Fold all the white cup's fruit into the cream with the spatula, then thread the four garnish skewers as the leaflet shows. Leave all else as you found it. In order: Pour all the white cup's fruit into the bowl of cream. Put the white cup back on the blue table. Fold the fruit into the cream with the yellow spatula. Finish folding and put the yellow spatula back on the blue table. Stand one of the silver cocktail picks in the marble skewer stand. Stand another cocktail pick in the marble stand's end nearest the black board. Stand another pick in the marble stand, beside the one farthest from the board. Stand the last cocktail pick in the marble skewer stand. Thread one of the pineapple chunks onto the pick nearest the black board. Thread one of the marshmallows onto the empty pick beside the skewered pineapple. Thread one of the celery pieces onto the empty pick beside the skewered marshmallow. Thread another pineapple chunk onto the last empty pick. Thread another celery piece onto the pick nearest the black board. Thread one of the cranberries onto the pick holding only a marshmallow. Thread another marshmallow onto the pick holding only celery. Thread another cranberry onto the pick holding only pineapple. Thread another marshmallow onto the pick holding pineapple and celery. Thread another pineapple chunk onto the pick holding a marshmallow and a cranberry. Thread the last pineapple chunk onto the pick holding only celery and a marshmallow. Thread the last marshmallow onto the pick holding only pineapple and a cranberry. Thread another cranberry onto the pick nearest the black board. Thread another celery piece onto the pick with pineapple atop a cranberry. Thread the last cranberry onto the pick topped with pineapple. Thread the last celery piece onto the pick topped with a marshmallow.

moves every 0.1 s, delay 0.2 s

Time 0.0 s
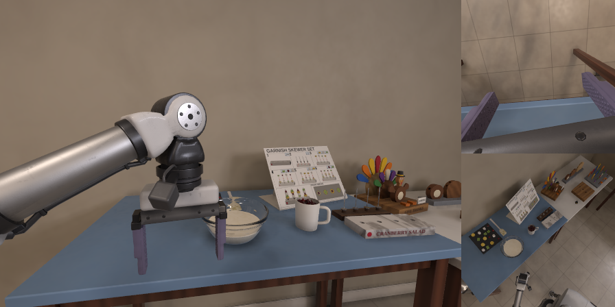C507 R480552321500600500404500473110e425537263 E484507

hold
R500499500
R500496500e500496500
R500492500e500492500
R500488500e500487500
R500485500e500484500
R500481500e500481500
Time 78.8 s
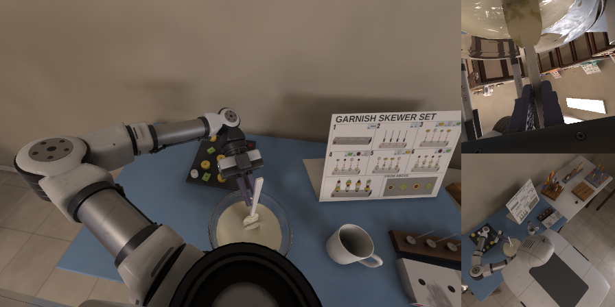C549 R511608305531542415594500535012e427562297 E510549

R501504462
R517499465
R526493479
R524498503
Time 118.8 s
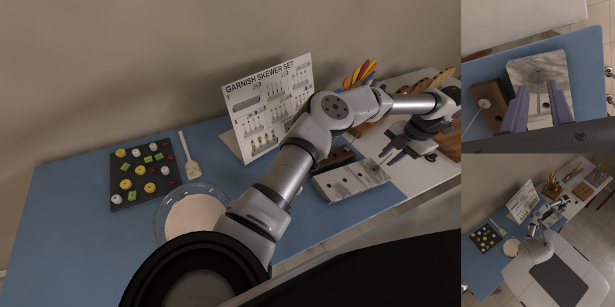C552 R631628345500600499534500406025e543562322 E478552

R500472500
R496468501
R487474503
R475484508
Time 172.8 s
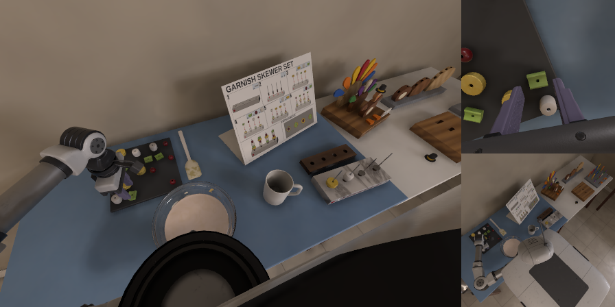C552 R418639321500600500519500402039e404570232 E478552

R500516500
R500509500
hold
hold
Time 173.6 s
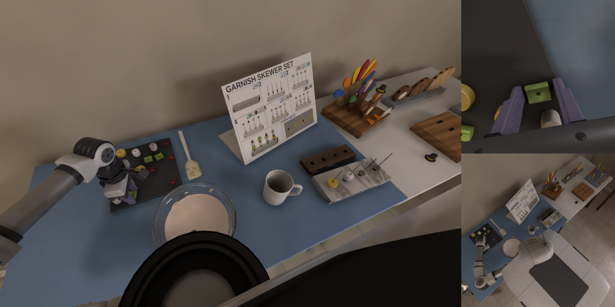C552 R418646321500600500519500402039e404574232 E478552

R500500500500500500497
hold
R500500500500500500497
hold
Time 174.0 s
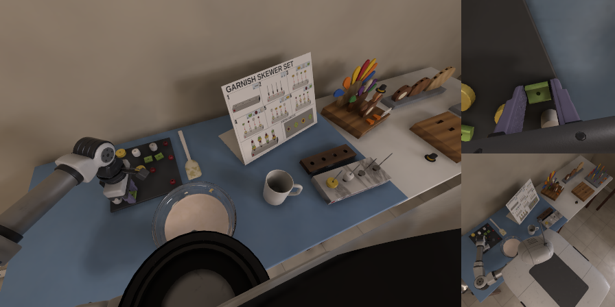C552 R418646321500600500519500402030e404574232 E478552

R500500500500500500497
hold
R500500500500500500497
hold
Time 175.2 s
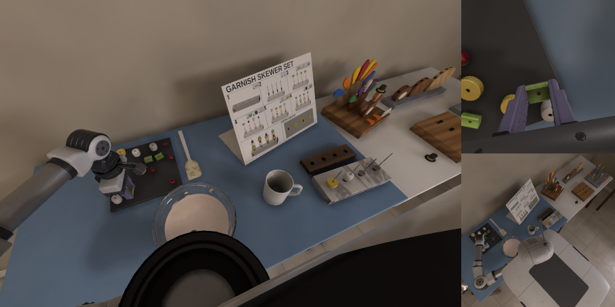C552 R419635321499600500519500402028e404568233 E478552

R550474517500498500500
R558476518500498500500e499487539
R563478516500498500500e500488542
R564481512500498499500
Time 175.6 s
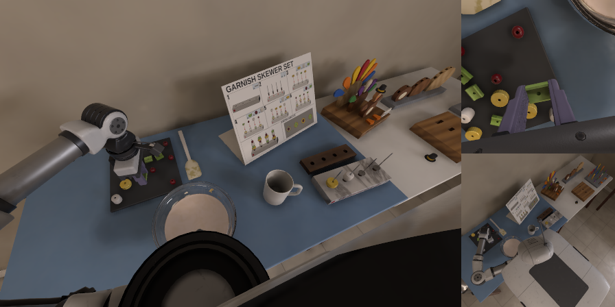C552 R439623328499600500521500402028e403561245 E478552

R565486507501498499500
R566490502501498499500
R567493497500498500500
R568495494500498500500
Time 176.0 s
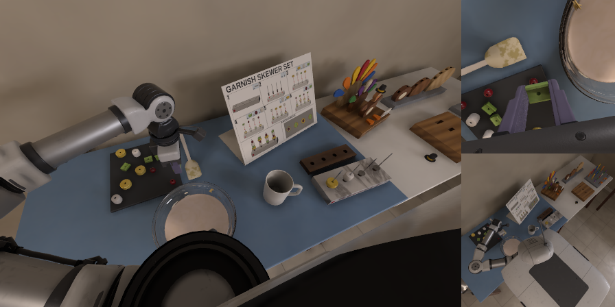C552 R467616331500600500524500403028e406555264 E478552

R568496493500498499500
R568497493500498499500
R568497492500498499500
R568497492500498499500
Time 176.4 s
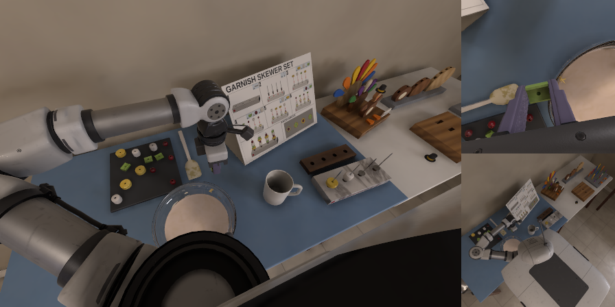C552 R499614328499600500527500404028e415549287 E478552

R568497492500498499500
R568497492501498499500e553499555
R568497493501498499500e557509553
R568497494500498499500e562505546
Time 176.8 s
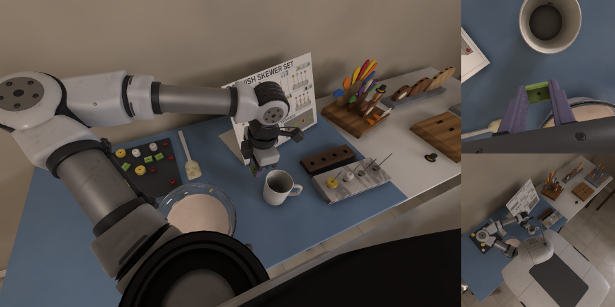C552 R528613324500600500530500405028e435544312 E478552

R568498497500498499500e567496536
R568498500e568494528
R568498504500499499500e568500523
R568498508500499500500
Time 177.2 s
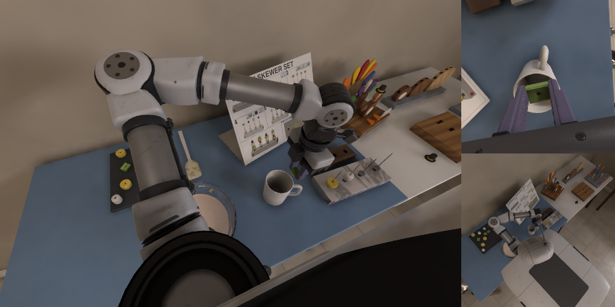C552 R553612323500600500532500405028e463544329 E478552

R567500512501499500500
R566500516501499499500
R565500520
R563500523
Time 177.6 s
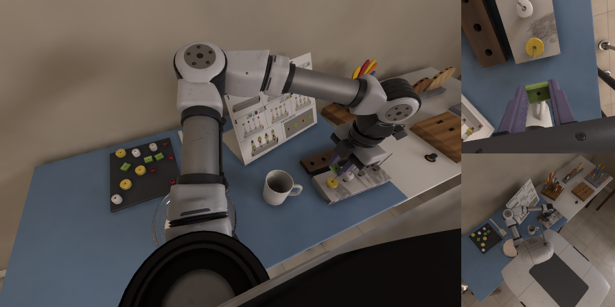C552 R585612328499600500534500406028e492546334 E478552

R556501522
R547501519
R533501515
R520500510
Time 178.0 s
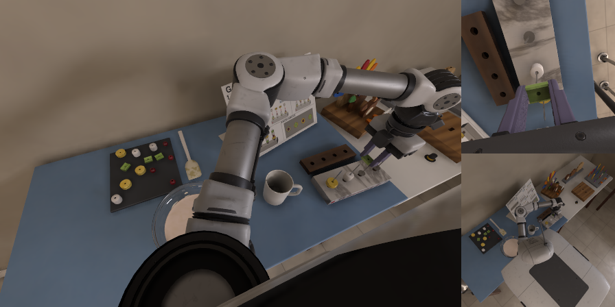C552 R606612335499600499534500406028e515550333 E478552

R509500507
hold
hold
hold
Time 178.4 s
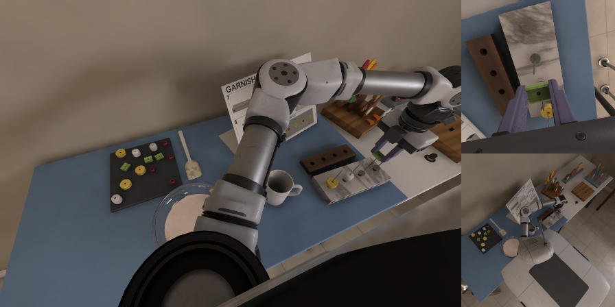C552 R612612337500600500534500406028e521552331 E478552

hold
R504500502
R508501504
R508503504
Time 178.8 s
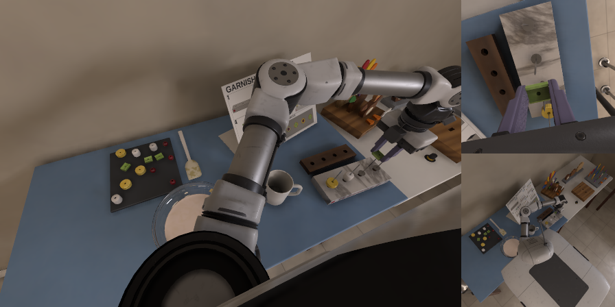C552 R613612338500600500534500406028e522552331 E478552

R506505504
R503506502
R501507500
R500509500
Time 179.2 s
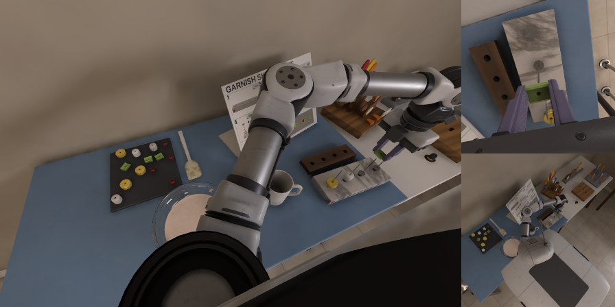C552 R615614339500600500534500406028e524553331 E478552

R500510500
R500513500
R500517501
R500521501
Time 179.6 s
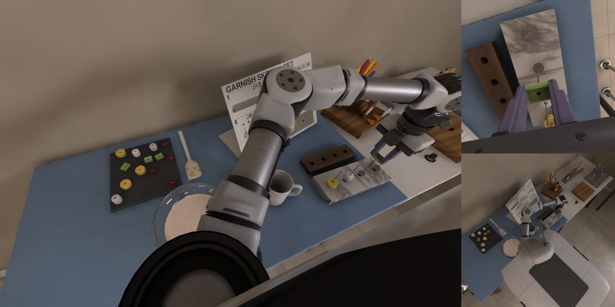C552 R615618339500600500534500406028e524555331 E478552

R500523500
R500524499
R500524500
R500522500
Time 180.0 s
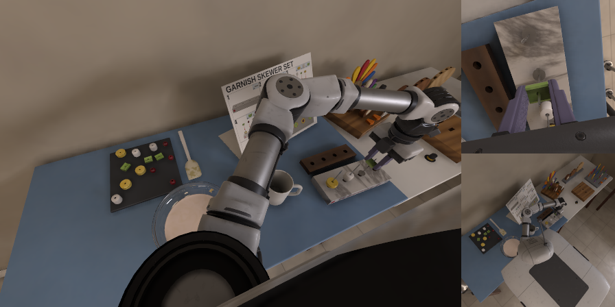C552 R615628339500600500534500406028e525560332 E478552

R500518500
R500513500
R500508501
R500504500
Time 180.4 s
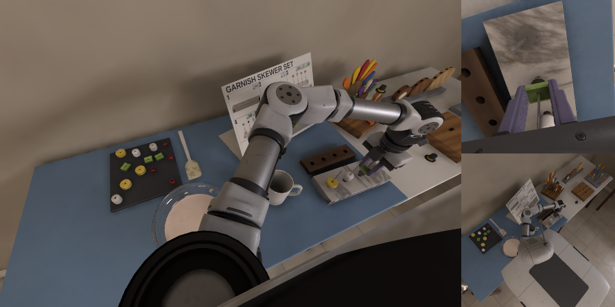C552 R615636339500600500534500406028e525564332 E478552

hold
R500500500
hold
R500500500500500500513
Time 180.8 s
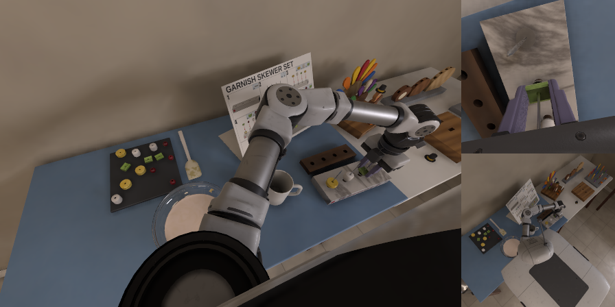C552 R615637339500600500534500406028e525564332 E478552

hold
hold
hold
R500499500
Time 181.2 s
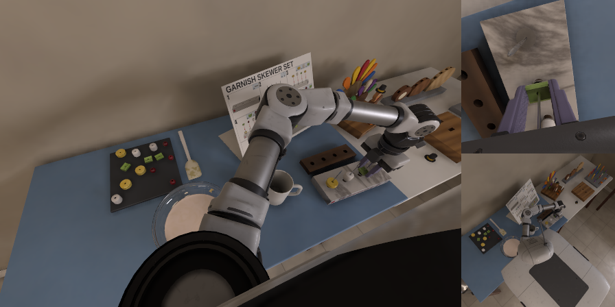C552 R615637339500600500534500406041e525564332 E478552

R500493500
R500486500
R500473500
R499461500
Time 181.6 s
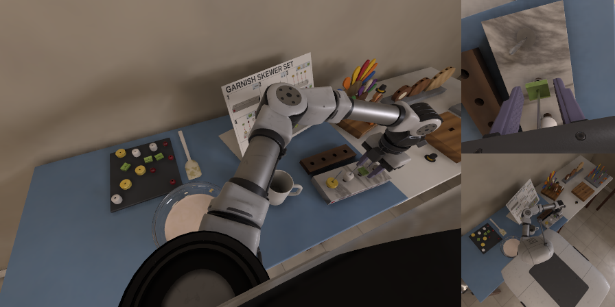C552 R615633339500600500534500406041e525563332 E478552

R498456500
R494459499500500500506
R482472499
R468486499
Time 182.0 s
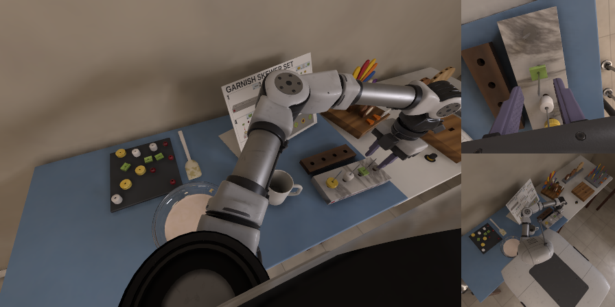C552 R613615339501600500534500406041e523554331 E478552

R454495499
R443500498
R437502497
R435503496
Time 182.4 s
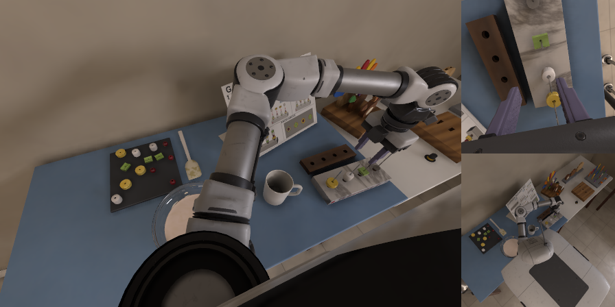C552 R592613338501600501534501406047e505549335 E478552

R435503496
R435503497
R435503497
R434503497499500501500
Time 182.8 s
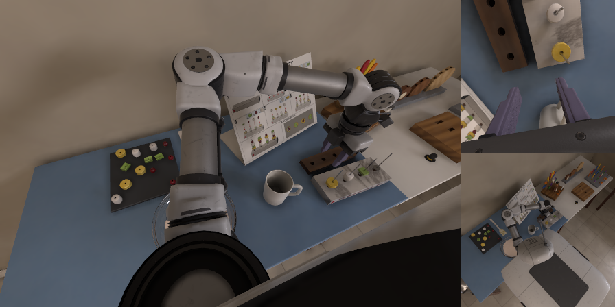C552 R568614337501600501534501406047e477547333 E478552

R434503497
R435502497
R435502497
R434503497e442507462
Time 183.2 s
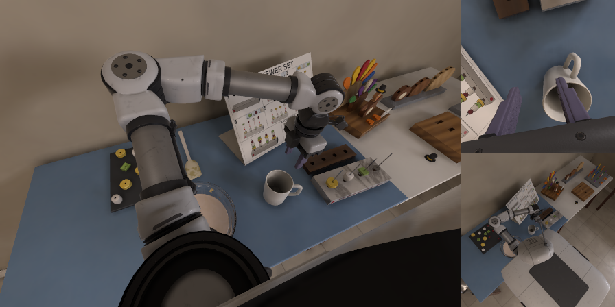C552 R540615336500600501534501406047e451546323 E478552

R434503497e444509457
R435503497
R435503497
R435503497
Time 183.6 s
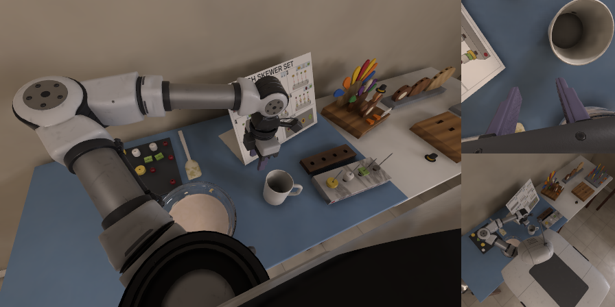C552 R509616334501600501534501406047e427549305 E478552

R435504499
R435505500
R435507502
R436508504
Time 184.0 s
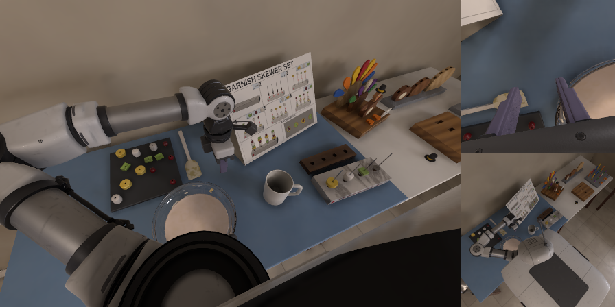C552 R485618334501600501534501406047e411553281 E478552

R436510506
R436512509
R437513511
R438514512
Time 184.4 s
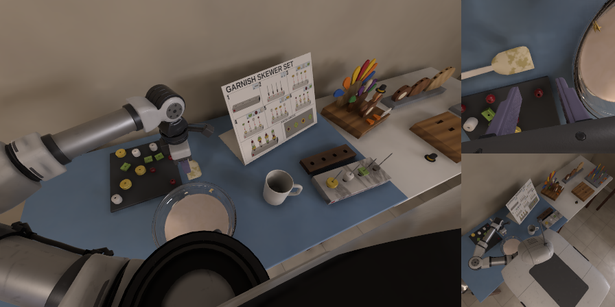C552 R458622336501600501534501406047e405558262 E478552

R439516514499500501500
R442517515
R448516515
R457513513
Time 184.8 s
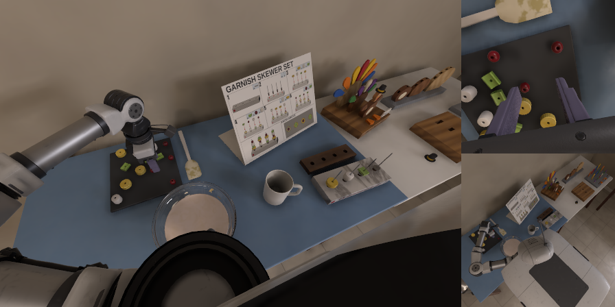C552 R429630343500600500534500406047e403563256 E478552

R470509510
R482505506
R492502503
hold
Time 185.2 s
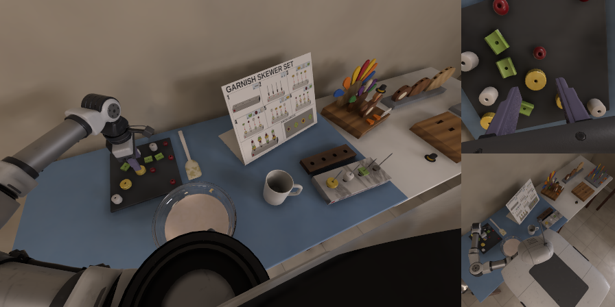C552 R417633346500600500534500406047e403566257 E478552

hold
hold
R501507501e499509499
R501514501e499512500
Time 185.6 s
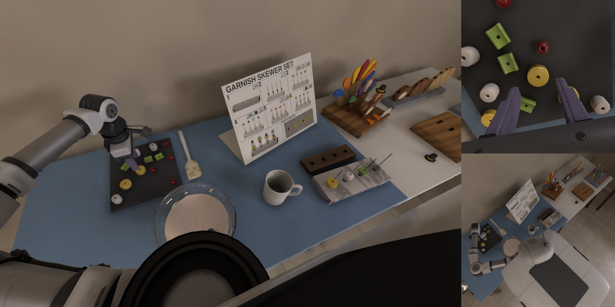C552 R417633346500600500534500406047e403566257 E478552

R501522501e499513500
R501525500e500511503
R501523500
R500517500
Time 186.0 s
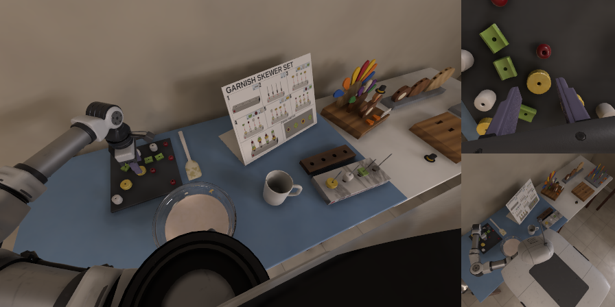C552 R417642346500600500534500406047e403572257 E478552

R499508500
R500503500
hold
R500500500500500500497
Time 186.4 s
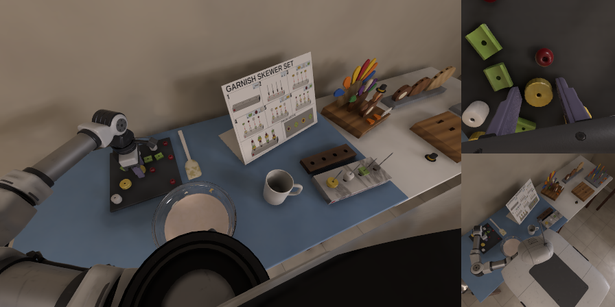C552 R417645346500600500534500406047e403573258 E478552

R500500500
hold
hold
hold
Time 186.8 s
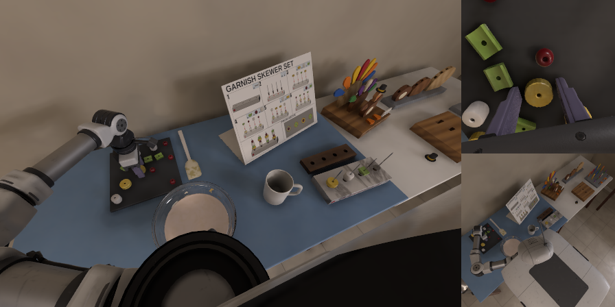C552 R417645346500600500534500406047e403573258 E478552

R500500500500500499497
hold
R500500500500500500497
hold
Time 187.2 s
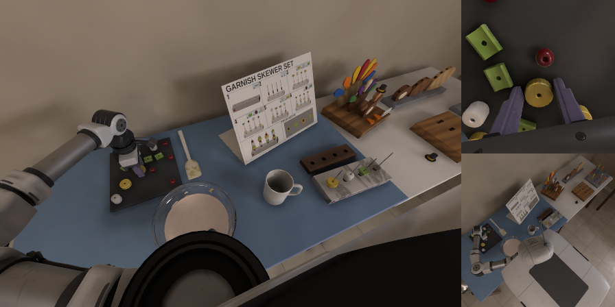C552 R417645346500600500534500406037e403573258 E478552

R500500500500500500497
hold
R500500500500500500497
hold
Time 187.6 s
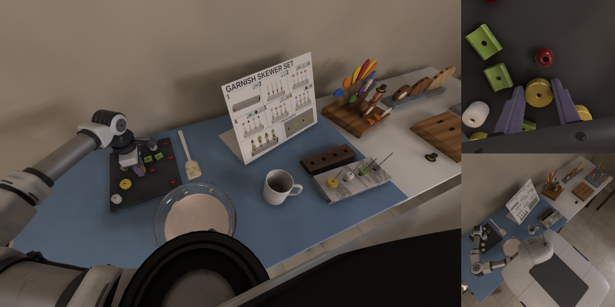C552 R417645346500600500534500406033e403573258 E478552

hold
hold
hold
R500494500
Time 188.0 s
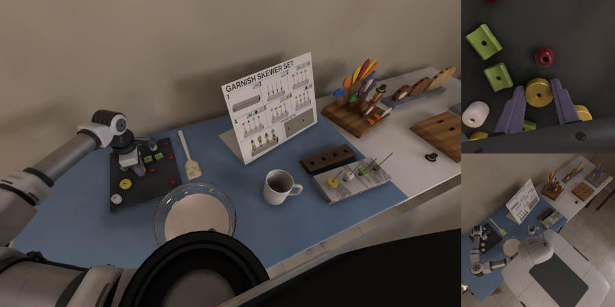C552 R417645346500600500534500406033e403573258 E478552

R501486500
R502474500
R507466499
R520469499
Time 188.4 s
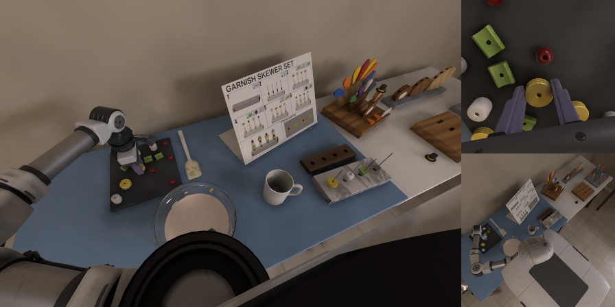C552 R418637346500600500534500406033e403570257 E478552

R534477498
R548484497
R558487497
R563489496500500500500
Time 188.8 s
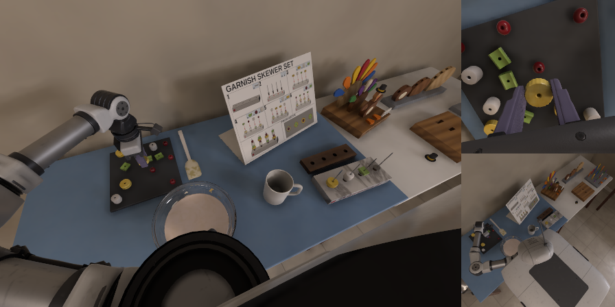C552 R434628345500600500534500406033e404563259 E478552

R565489496
R565489496e507494530
R564489496
R564489496
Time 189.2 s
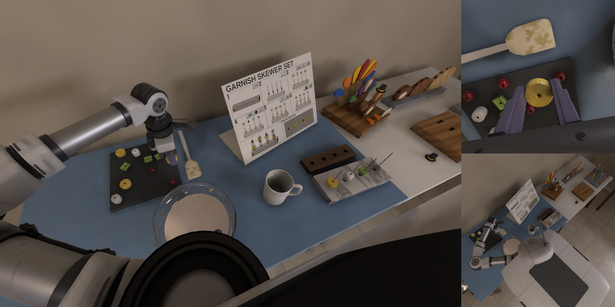C552 R462624343500600500534500406033e406560270 E478552

R564489495
R564489496
R564489496
R564489496
